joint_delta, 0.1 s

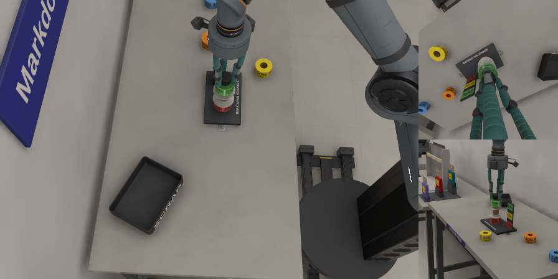R joints 11 17 42 103 -10 41 127, 550 -209 978, 0 0 -100, -24 97 0, 34. Torso joints 874. Camera 580 433 1902, 1 -44 -90, -100 -5 2

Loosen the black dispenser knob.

R537448492507499502239492
